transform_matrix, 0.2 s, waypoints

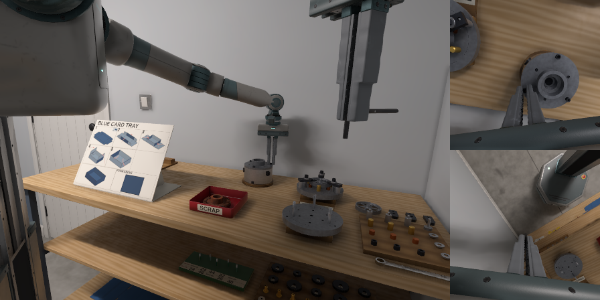R 426 -358 370, 0 0 -100, -6 100 0, 4. L 757 361 96, 0 0 -100, -89 46 0, 9. Base. Camera 167 -599 390, 35 91 -21, 93 -36 1
right matrix: -0.998 -0.065 -0.004 0.426 -0.065 0.998 -0.002 -0.358 0.004 -0.002 -1.000 0.370; gripper: 0.004
left matrix: -0.457 -0.889 -0.001 0.757 -0.889 0.457 0.002 0.361 -0.002 0.001 -1.000 0.096; gripper: 0.009
base: 0.000 0.000 0.000

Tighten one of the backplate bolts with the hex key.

right matrix: -0.998 -0.058 -0.003 0.426 -0.058 0.998 -0.002 -0.358 0.003 -0.002 -1.000 0.370; gripper: 0.000
left matrix: -0.999 -0.033 0.001 0.757 -0.033 0.999 0.002 0.361 -0.001 0.002 -1.000 0.096; gripper: 0.000
base: 0.000 0.000 0.001
